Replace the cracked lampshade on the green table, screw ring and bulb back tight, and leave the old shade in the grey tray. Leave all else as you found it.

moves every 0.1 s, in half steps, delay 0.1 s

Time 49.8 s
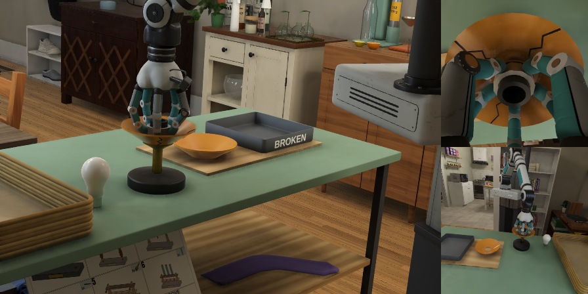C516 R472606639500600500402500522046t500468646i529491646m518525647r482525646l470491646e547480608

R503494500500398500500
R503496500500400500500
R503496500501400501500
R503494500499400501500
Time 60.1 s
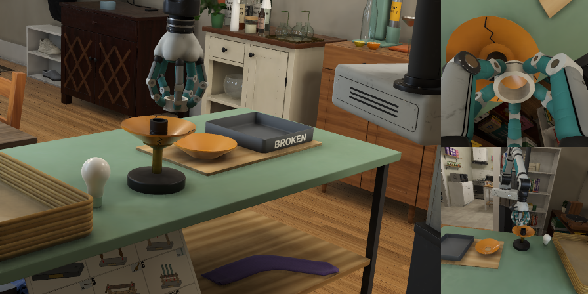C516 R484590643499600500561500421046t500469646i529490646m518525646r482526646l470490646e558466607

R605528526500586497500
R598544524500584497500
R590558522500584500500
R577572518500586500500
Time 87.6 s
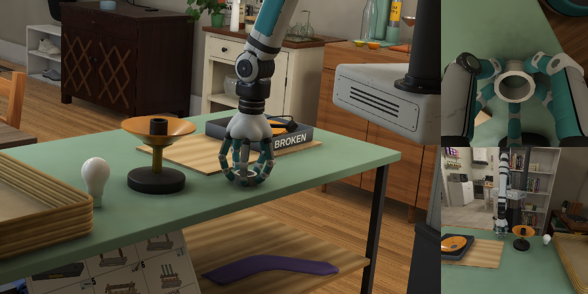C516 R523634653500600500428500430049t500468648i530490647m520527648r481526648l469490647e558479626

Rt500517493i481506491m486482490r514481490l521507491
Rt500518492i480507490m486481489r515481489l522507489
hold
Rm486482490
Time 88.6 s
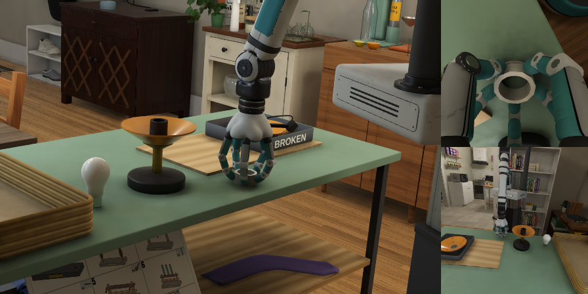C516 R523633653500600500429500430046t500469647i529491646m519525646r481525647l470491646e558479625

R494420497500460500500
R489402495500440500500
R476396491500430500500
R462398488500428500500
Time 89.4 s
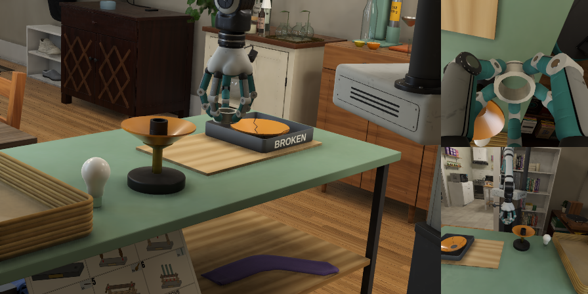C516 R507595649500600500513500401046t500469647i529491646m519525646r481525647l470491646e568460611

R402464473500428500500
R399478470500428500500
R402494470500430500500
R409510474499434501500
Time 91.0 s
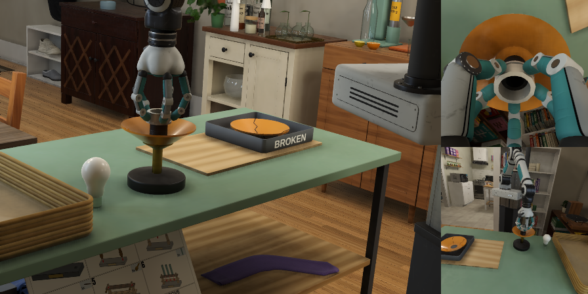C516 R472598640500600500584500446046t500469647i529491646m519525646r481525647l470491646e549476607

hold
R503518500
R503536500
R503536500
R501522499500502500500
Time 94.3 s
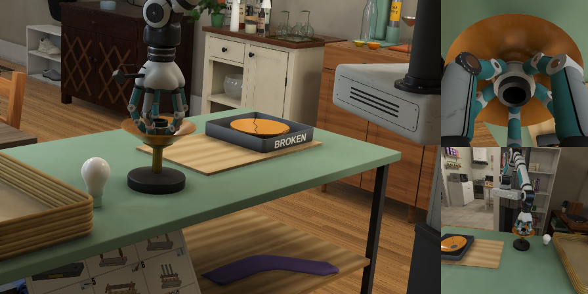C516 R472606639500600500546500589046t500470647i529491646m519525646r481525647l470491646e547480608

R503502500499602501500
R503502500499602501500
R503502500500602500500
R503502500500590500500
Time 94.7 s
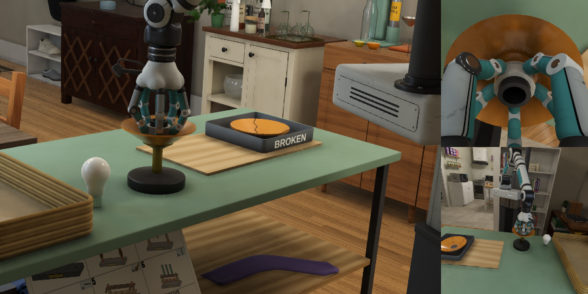C516 R472606640500600500595501530046t500470647i529491646m519525646r481525647l470491646e547480609

R503502500500570500500
R503502500500542500500
hold
hold
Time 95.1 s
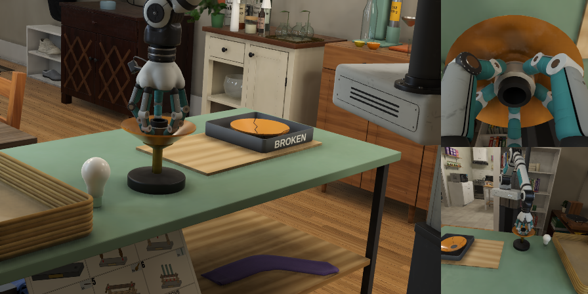C516 R472606640500600499598500479046t500470647i529491646m519526646r481525647l470491646e547480609

R503500500t500514494i484506493m486486492r513484491l519504491
R503498500t500506498i493503497m494494497r506493497l508502497
Rt500499500i500499500m500500501r500500501l500500501
Ri501500500m501500500r500501500l499500500
Rt500499500i501500500m501500500
R501500499500496500500i501500500m500500499r500500499l500500499
R503498497500468500500t500498500i502499500m501502500r499501500l499499500
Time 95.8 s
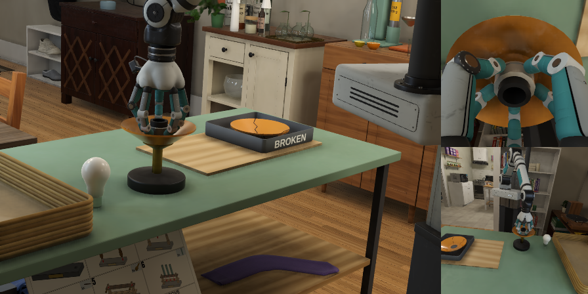C516 R472606640500600499598500478050t500468647i531491646m520527647r480527647l468491647e547480609

R504498498501436501500t500493500i505498500m503505500r497504500l495498500
R503498500501412501500t500491499i507497500m504506499r496506499l494497500
R503496500500402500500t500494500m503504500
R503496497500398500500t500498500r499502500
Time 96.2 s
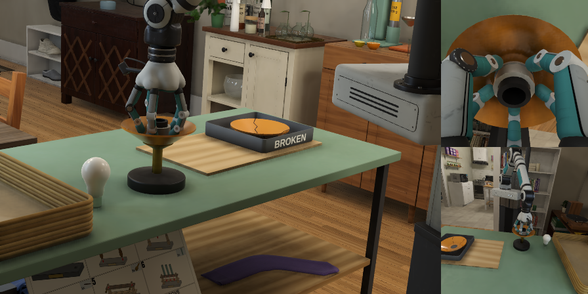C516 R472606640500600500598500521060t500462647i535489646m522531647r477530647l464489647e547480609

R504498498500396500500
R503498500500396500500t500501500
R503498500500396500500
R501498499500396500500
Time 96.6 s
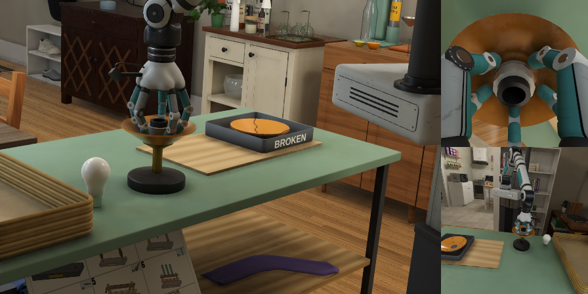C516 R472606640500600500554500584065t500460647i538488646m524533647r476533647l462488647e547480609

R503498497500396500500
R504498498499398501500
R503496500499398501500
R503496500501396501500
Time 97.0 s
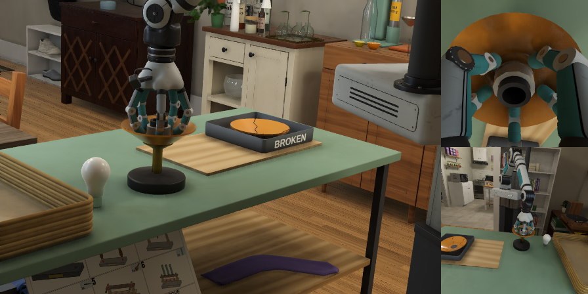C516 R472606640500600500477500597065t500460647i538488646m524533647r476532647l462488647e547480609

R501498499501396501500
R503498497500396500500
R504498498500396500500
R503498500500396500500
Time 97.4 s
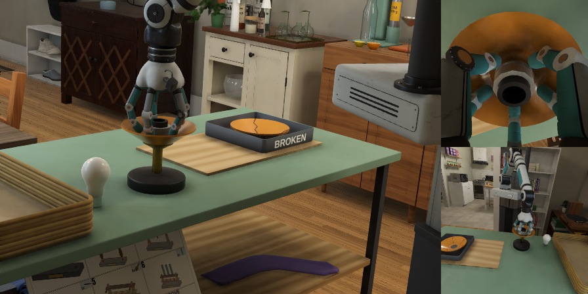C516 R472606640500600500414500551065t500460647i538488646m524533647r476532647l462488647e547480608

R503498500500396500500
R501498499500398500500
R503498497501398501500
R504496498501396501500
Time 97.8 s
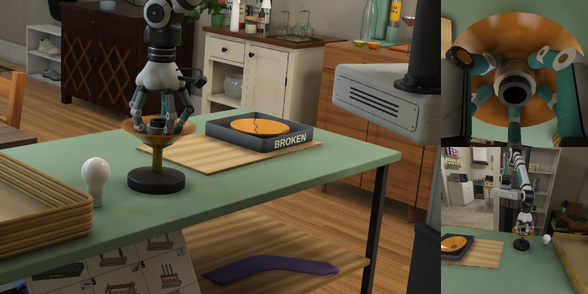C516 R472606640500600500403500475065t500460647i538488646m524533647r476532647l462488647e547480609

R504496498500396500500
R503498500500398500500
R501498499500408500500
R501498499500426500500
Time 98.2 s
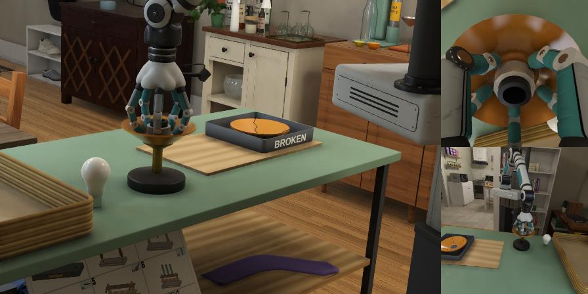C516 R472606640500600500450500413065t500460647i538488646m524533647r476532647l462488647e547480609

R504498498501458501500
R504498498501486501500
hold
hold
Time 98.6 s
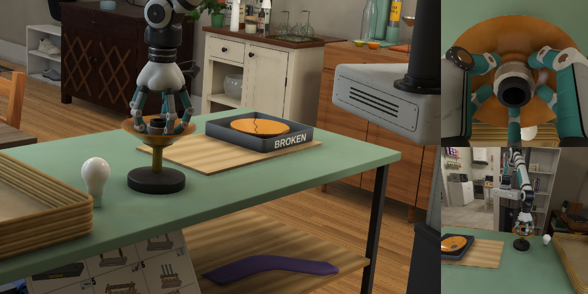C516 R473606640500600500484500401065t500460647i538488646m524533647r476532647l462488647e547480608

Rt500502500i499500500m499498500r501498500l502501500
Rt500505500i496501500m497495500r503496500l505502500
Rt500505500m497495500r503496500
Rt500505500i496501500m496495500r503496500l505501500
Rt500505500i496501500m496495500r503496500l505501500
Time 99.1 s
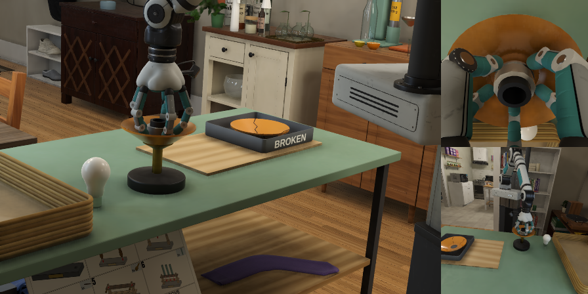C516 R472606639500600500484500401057t500464647i536488646m522529647r478529647l466489647e547480608

Rt500505500i496501500m496496500r503496500l505501500
Rt500500499i496501500m498498500r503496500l505502500
Rt500499499i496501500m499499499r501500499l500500499
Ri496502500r500500499l500500499
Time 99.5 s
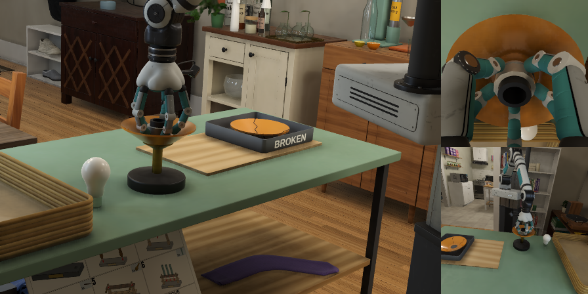C516 R472606639500600500484500401050t500466647i531490647m519526647r481526647l469490647e547480608

Rt500505499i496502499m495494498r504494498l507502498
Rt500511497i488504495m490487494r510487495l515505495
Rt500516494i481506490m486481489r514481490l522508490
R503498500500506500500t500516494i480507490m486481489r514481489l522508489
R503498500500534500500
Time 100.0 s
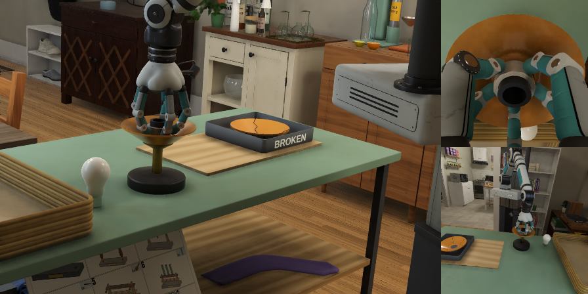C516 R472606639500600500483500401046t500468646i529490646m519525647r481525647l471490647e547480608

R503500500500564500500m485482489l522506489
R503500500500586500500
R503500500500598500500
R501500499500604500500
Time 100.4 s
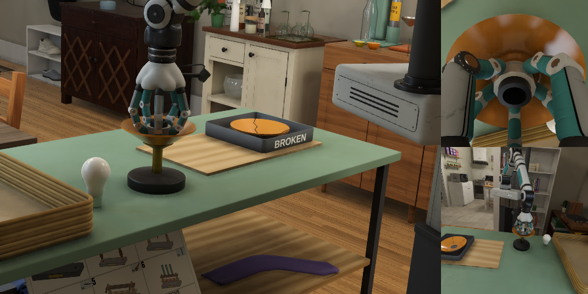C516 R472606640500600500436500423046t500469646i529490646m519525647r482525647l471491646e547480608

R501500499500604500500
R503500500499604501500
R503500500499604501500
R503500500500604500500
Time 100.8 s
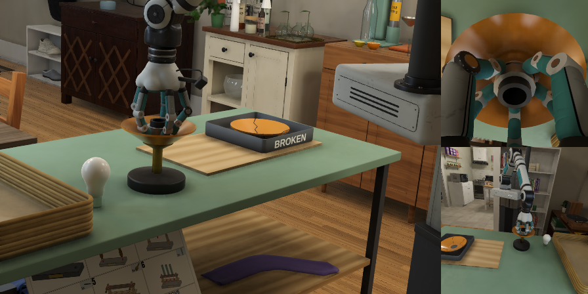C516 R472606640500600500400500493046t500469646i529490646m519525647r482525646l471491646e547480608

R503500500500604500500
R503500500500604500500
R503500500500604500500
R503500500500604500500
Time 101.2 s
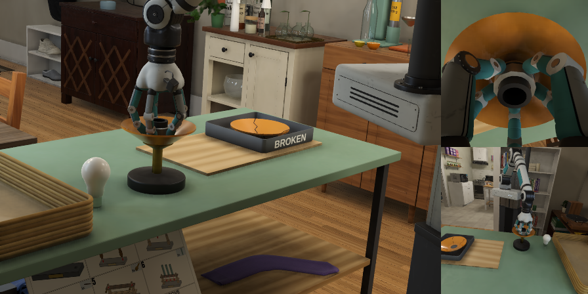C516 R472606640500600500425500566046t500468646i529490646m519525647r482525646l471491646e547480608

R503500500499604501500
R503500500500604500500
R501500499500604500500t500515493i482508491m484483489l522505490
R501500499501604501500
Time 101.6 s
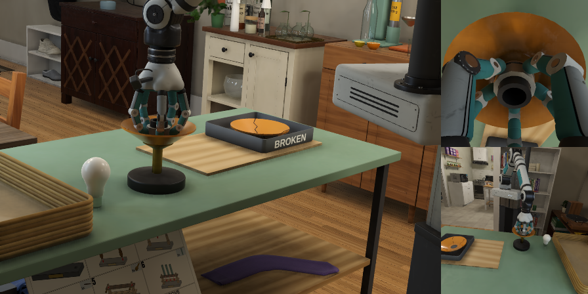C516 R472606640500600500495500600046t500468646i529490646m519524647r482525646l471490646e546480609

R503500500501604501500
R503500500500604500500
R503500500500604500500
R503500500500604500500
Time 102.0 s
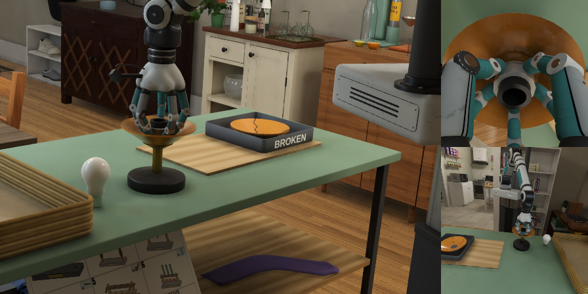C516 R472607640500600500568500573046t500468646i529491646m518525646r481524646l471490646e546480609

R503500500500604500500
R501500499501602501500
R501500499501590501500r515483489l522506489
R503500500500574500500
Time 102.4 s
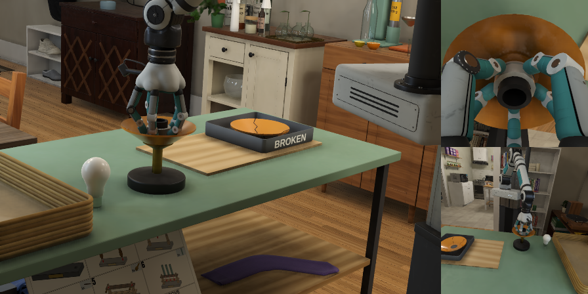C516 R472607640500600500600500504046t500469646i529491646m518525647r481525646l471490646e546480609

R503500500500544500500
hold
Ri482506492m485482490
hold
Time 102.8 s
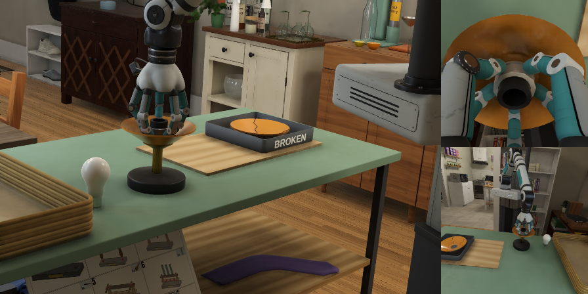C516 R472607640500600500597500477047t500468646i530491646m519525647r481525647l471490646e547480609

Rt500512496i486505495m489486493r512486493l517505493
R503498500t500504499i495502499m496495498r504495498l506502498
R503496500t500499500i500500499m499500500r499500500l499500500
Ri500500499m500501500
R501496499500500500500i501500500r500500499
Rt500499500i501500500m501500500r500500499l500500499
R503498497500494500500t500497500i503499500m502502500r499502500l498499500
R504498498500466500500t500493500i506498500m505506499r496506500l493497500
R503498500500434500500i506498500r497506500
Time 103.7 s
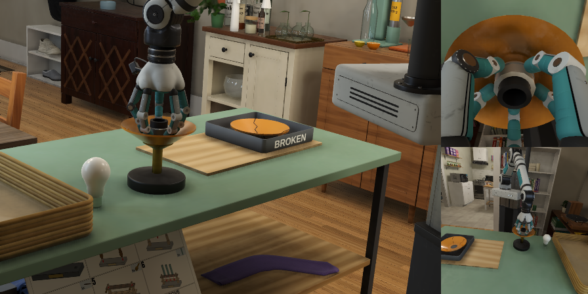C516 R472607640500600500598500479052t500466646i532490646m520527647r479527647l468490646e547480609

R503498500501414501500t500497500m503504499r498504500l496499500
R504496498501402501500m501501500
R503496497500396500500
R501498499500396500500
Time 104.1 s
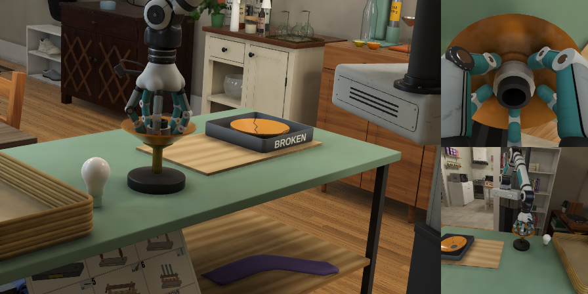C516 R473606640500600500592500539064t500460646i537488646m524532646r476532647l462488647e547480608

R503498500500398500500
R503498500500396500500
R503498500500396500500
R501498499500396500500
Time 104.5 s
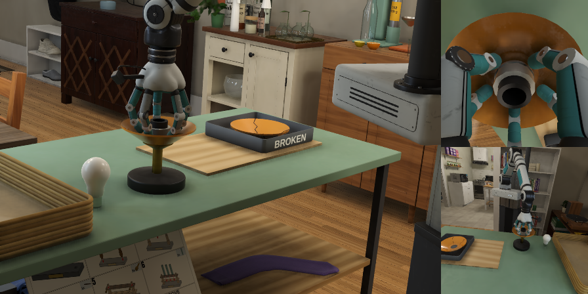C516 R472606640500600500536500593064t500460647i538488646m524532646r476532647l462488647e547480608

R503496497500396500500
R504496498500398500500
R503498500500398500500
R503498500500396500500
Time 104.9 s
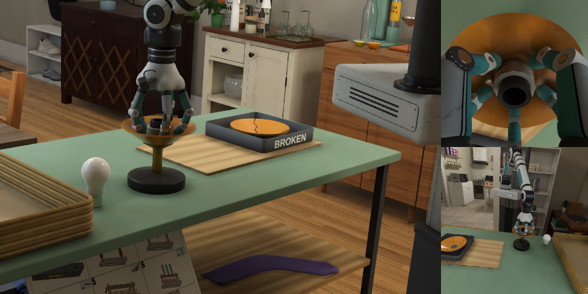C516 R472606639500600500458500591064t500460647i538488646m524532646r476532647l462488647e547480608

R501498499500396500500
R501498499500396500500
R504498498500396500500
R504498498500396500500
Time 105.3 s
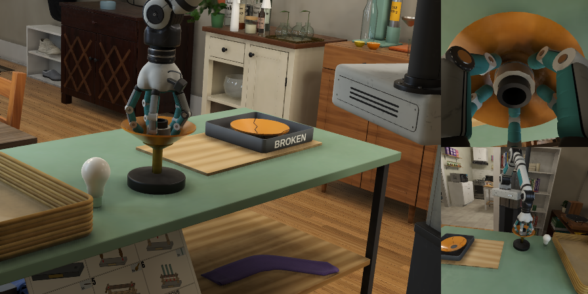C516 R472606640500600500406500533064t500460647i538488646m524532646r476532647l462488647e547480609

R503496500500396500500
R501498499500398500500
R501498499500398500500
R504498498500396500500
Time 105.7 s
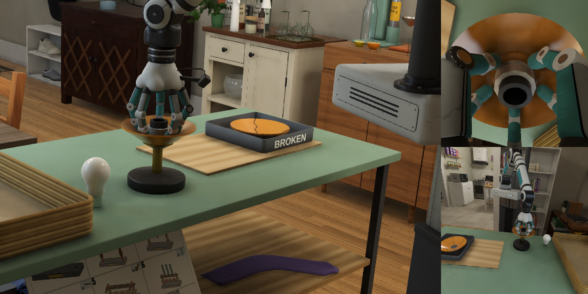C516 R472606640500600500410500456064t500460647i538488646m524532646r476532647l462488647e547480609

R504496498501398501500
R503496500501410501500
R501498499500426500500
R501498499500456500500
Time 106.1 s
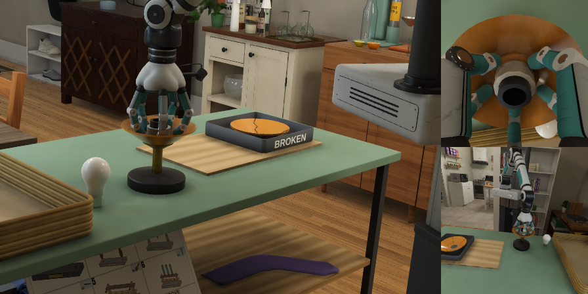C516 R472606640500600500465500406064t500460647i538488646m524532646r476532647l462488647e547480608

hold
hold
hold
R503498500500500500500t500503500i497500500m498498500r502497500l504501500
Rt500505500i496501500m497496500r503496500l505502500
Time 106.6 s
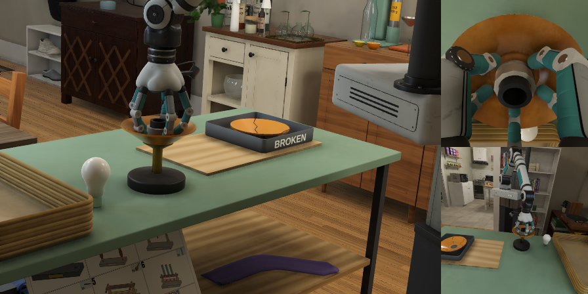C516 R472606640500600500484500401064t500460647i538488646m524532646r476532647l462488647e547480608

Rt500505500r503496500l505502500
Rt500505500i496501500m497496500r503496500l505502500
Rt500505500i496501500m497496500r503496500l505501500
Rt500505500i496501500m497496500r503496500l505501500
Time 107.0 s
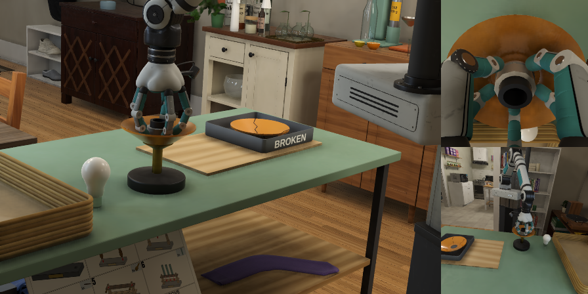C516 R472606640500600500484500401053t500466646i534489646m521528646r479528647l468490647e547480608

Rt500499500i496501500m497496500r501500500l505502500
Rt500501499i499500500m499499499r502498499l502501499
Rt500508497i492503497m494492496r506491496l510503496
Rt500514495i484505493m489486492r511485492l517505492
Rt500516493i480507490m486482490r514481489l522507489
Rr513482490
R504498498500518500500
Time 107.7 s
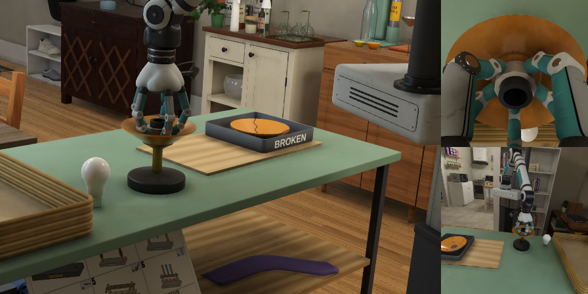C516 R472607640500600500484500401047t500469646i530490646m519526646r481525646l472491646e547480609

R504498498500550500500i481506491
R503500497500578500500
R503500497500594500500
R503500497500602500500
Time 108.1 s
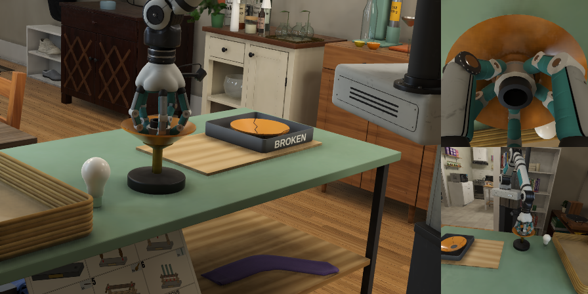C516 R472607640500600500451500413046t500470646i530490646m519526646r481525646l472491646e546480609

R503500497499604501500
R503500497499604501500
R501500499500604500500
R501500499500604500500
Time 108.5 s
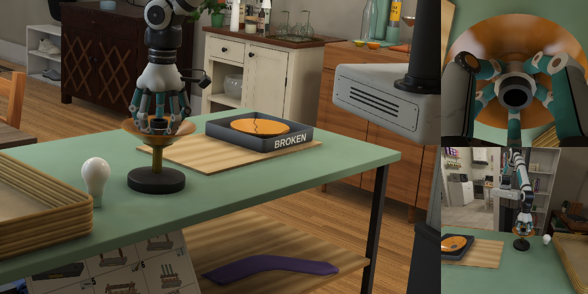C516 R473607640500600500404500473046t500470646i530490646m519526646r481525646l472491646e547480609

R501500499500604500500
R501500499500604500500
R501500499500604500500
R501500499500604500500
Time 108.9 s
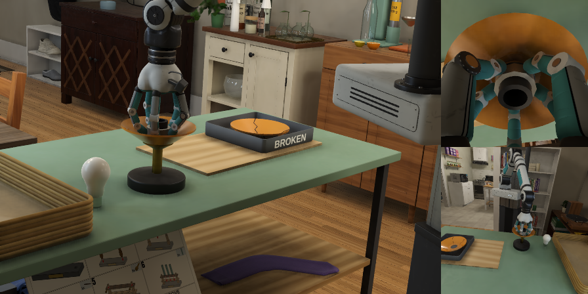C516 R473607640500600500414500550046t500469646i530490646m519525646r481525646l472491646e546481609

R501500499501604501500
R501500499501604501500
R500500500499604501500
R501500501499604501500i481505491r514483490
